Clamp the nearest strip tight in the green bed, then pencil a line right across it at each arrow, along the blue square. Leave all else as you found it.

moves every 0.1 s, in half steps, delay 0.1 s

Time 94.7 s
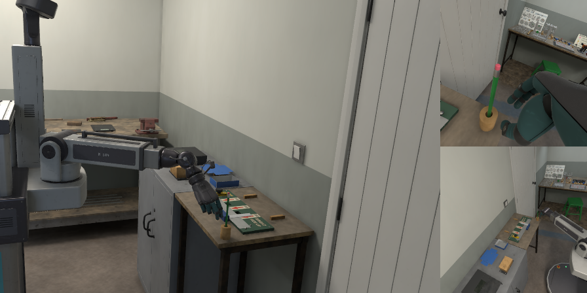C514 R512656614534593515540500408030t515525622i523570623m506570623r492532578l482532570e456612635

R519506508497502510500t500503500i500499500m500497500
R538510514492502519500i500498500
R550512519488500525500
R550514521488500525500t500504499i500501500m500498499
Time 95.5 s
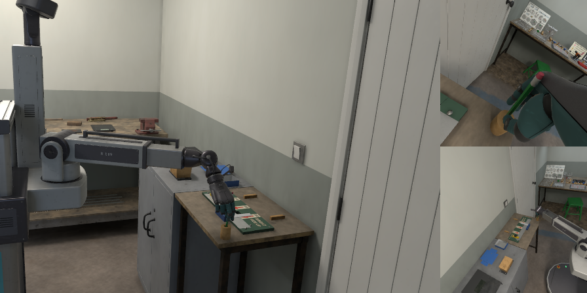C514 R523661618515599506539499408018t515532621i523567623m506565622r491531577l482532569e476612642

Rt500496500
R502500500t500501500m500499500
Rt500505500i500497500m500495500
Rt500505500
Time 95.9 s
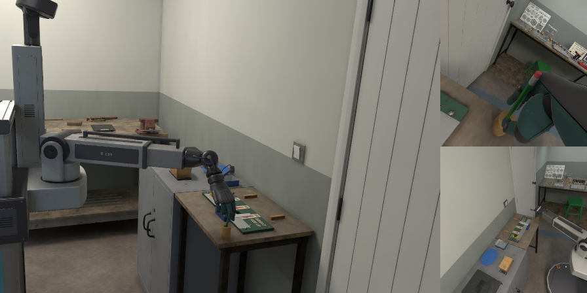C514 R524661618515599506539499408021t515530622i523567623m506566623r491531578l482532570e477612642

Rt500504500m500495500
Rt500504500i500497500m500495500
Rm500495500
Rt500503500i500497500m500495500
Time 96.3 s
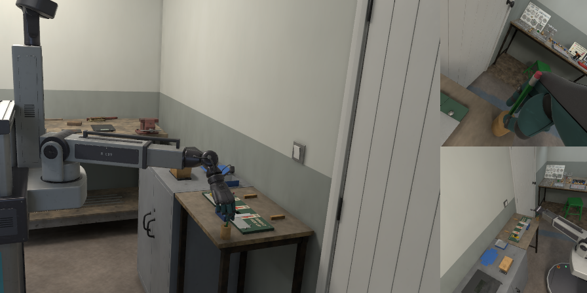C514 R524661618515599506539499408010t515536622i523563623m506559623r491531578l482532570e477612642

Rt500504500i500497500m500495500
Rt500504500i500497500m500495500
Rt500499500i500496499m500500499
Ri500496499m500501499
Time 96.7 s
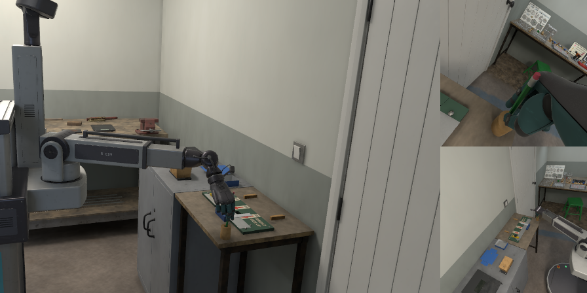C514 R524661618515599506539499408005t515538623i523560622m506555624r491531578l482532570e477612642

hold
Ri500501500
hold
hold
Ri500502501
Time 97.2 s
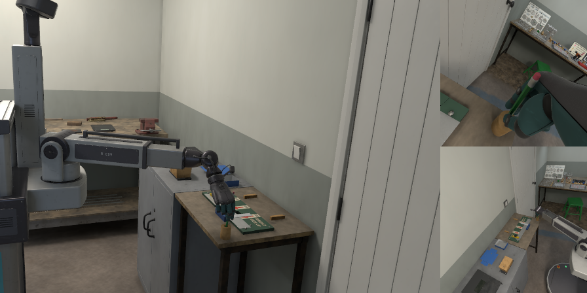C514 R524661618515599506539499408006t515536622i523558622m506557623r491531578l482532570e477612642

hold
Rt501509497m500496499r500500498l501500499
Rt500502499i500502500m500499500r500500499l500501500
Ri500499500m500501500
Rt500499500i500496499
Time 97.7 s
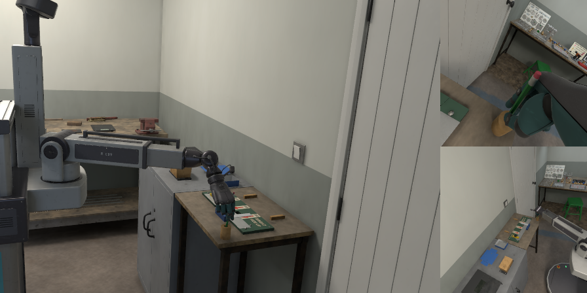C514 R524661618515599506539499408004t515538622i523560622m506556623r491531578l482532570e477612642

hold
Rt500499500i500496499l501500501
hold
Ri500501500
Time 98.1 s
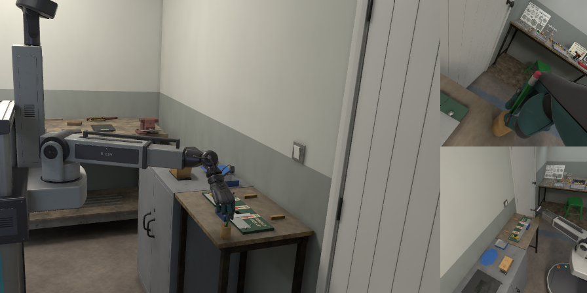C514 R524661618515599506539499408004t515537622i523556621m506557623r491531578l481533570e477612642

Ri500498499
hold
Ri500504501
hold
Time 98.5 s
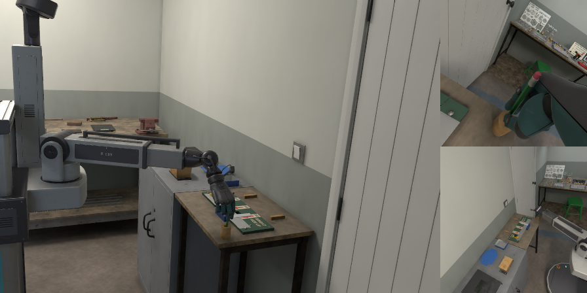C514 R524661618515599506539499408004t515537622i523554620m506557623r491531578l482532570e477612642

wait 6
Ri500502500
Rt501509497i499500500m500496498r500499498l501500499
Rt502517493i499495499m499492496r500499496l501499496
Rt503522490i499491498m499489495l502499496
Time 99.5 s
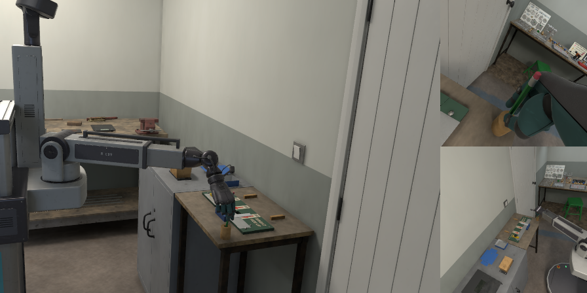C514 R524661618515599506539499408006t515538621i523560622m506557622r492531578l482532570e477612642

Rt502514494i499494499m499491496r500499496l502499496
Rt502515493i499494498m500491496r500499496l502500496
Rt502517492m500491495r500499496l501499496
Rt501515493i500496499m500492496r500499496l501499496
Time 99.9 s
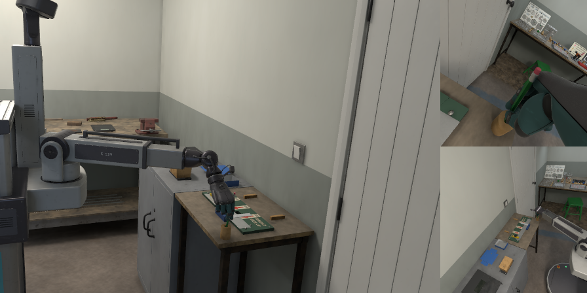C514 R524661618515599506539499408000t516542620i522557622m505555621r492530574l483531565e477612642

Rt501512494i500497499m500493497l501500498
Rt500504498i500499500m500498499r500500501l500501501
Rt500499500i499500500m499500500
Ri499501500m499501500l500500502
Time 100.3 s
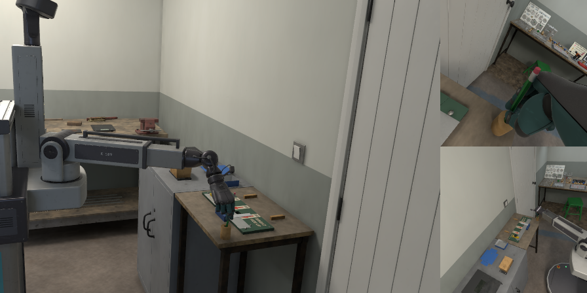C514 R524661618515599506539499408000t516541620i523557622m506555622r492529571l484531562e477612642

Rt500499500m500501500
Ri500501500m500502500l500500501
Rt500497500i501506501m500504500
Ri501505500m500504500
Ri500502500
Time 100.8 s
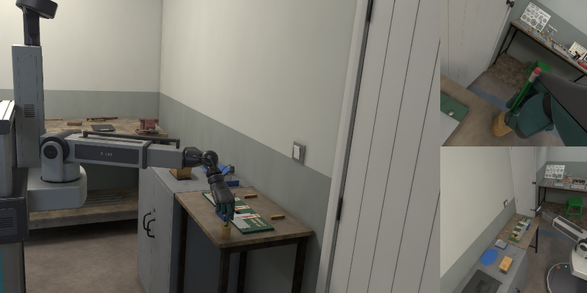C514 R524661618515599506539499408006t515538621i523561623m505558622r492529573l483531563e477612642

Rt500497500m501503500r500501501l500500502
Rt500499501i501501500m501501501r499502505l499502507
Rt500502501i501499500m501498501
hold
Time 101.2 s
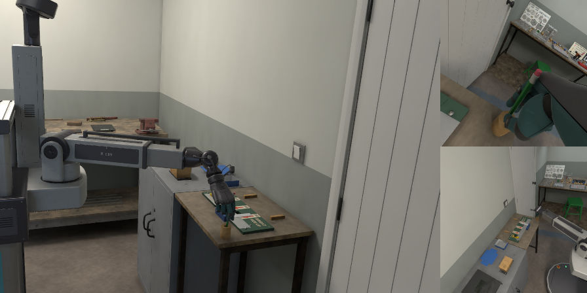C514 R524661618515599506539499408011t515536621i523562622m506561622r491531576l482532567e477612642

Rt500503500m500496500r500500501
Rt500503500i500498500m500495500
Rt500503500
Rt500499500m500501500
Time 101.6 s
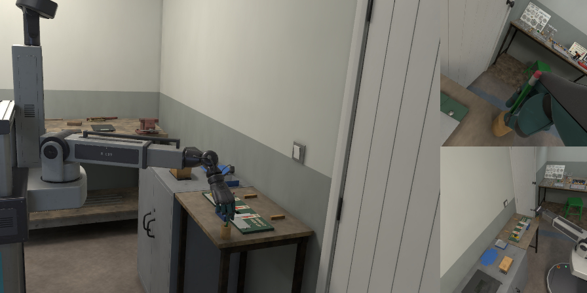C514 R524661618515599506539499408005t515538622i524561622m507557623r491532579l482533570e477612642

Ri500497500
Ri500496499
Ri500496499
Ri500496499
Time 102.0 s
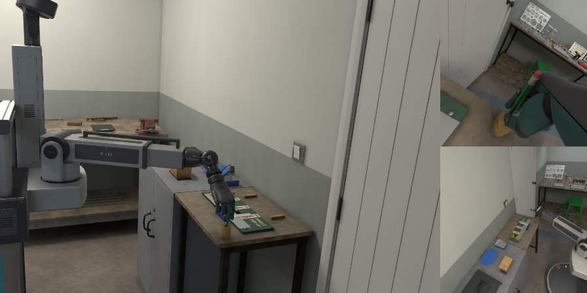C514 R524661618515599506539499408005t515537622i524557622m507558623r491532579l482533570e477612642

hold
Ri500497499
Rt500505499i500499500m499497499r500500499
Rt501514495i499495499m499492497r500499496l501499498
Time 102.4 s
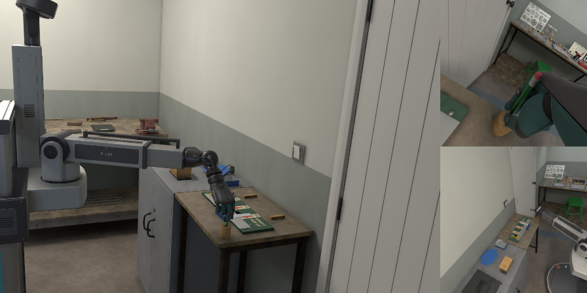C514 R524661618515599506539499408003t515537622i524553621m507558623r491532579l482533570e477612642

Rt500502500i500499500m500497500r500500499l500500501
Rt500504498i499498499m500497499l500500501
Rt501513494i498495498m500493496r500499496l501500498
Rt502522489i498491496m499489494l502499496
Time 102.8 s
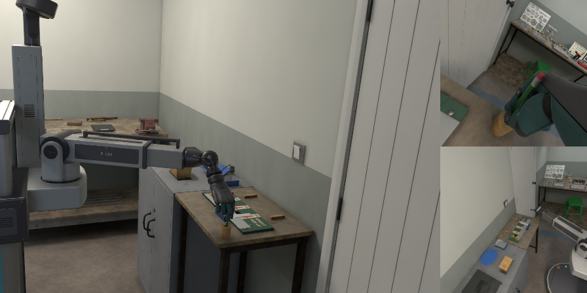C514 R524661618515599506539499408000t516540621i523552620m506556623r491531578l482532570e477612642

hold
Rt501516493i499494498m499492496r500499496l501499496
Rt501516493m500491496r500499496l501499496
Rt501517493i498494498m500490496r500499496
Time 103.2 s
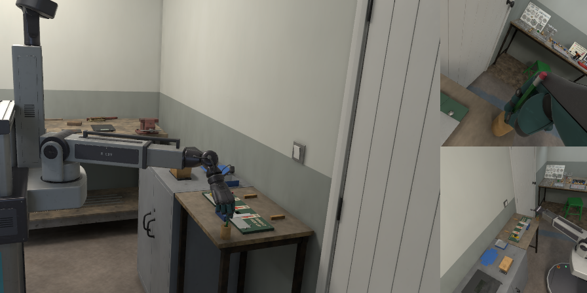C514 R524661618515599506539499408000t516541621i524551620m506556622r491530573l483531564e477612642

Rt500514494i498495498m500492497r500499496l501500496
Rr500499496
Rr500499496l501500497
Rr500500496l500500498
hold
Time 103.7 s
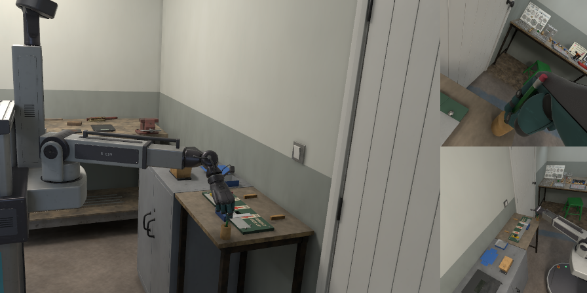C514 R524661618515599506539499408000t516541621i523550620m506555622r492528568l483530559e477612642

R500494500t499512495i499497499m499494497r500500497l500501499
R500484500t499511495r500500497
R502470502i500498499
R504462502t499510496m500495498
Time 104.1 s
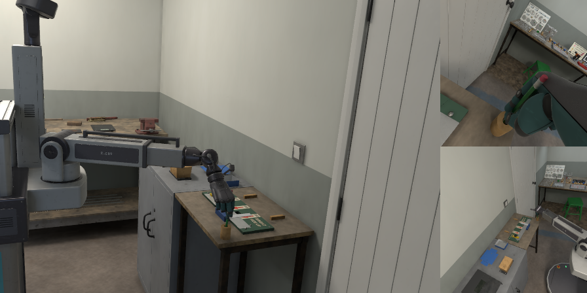C514 R523658618515599506539499408000t516541621i523551620m505555622r492528565l483531557e477611642

R504472502r500500498
hold
hold
hold
R502486502t498509497i499499500
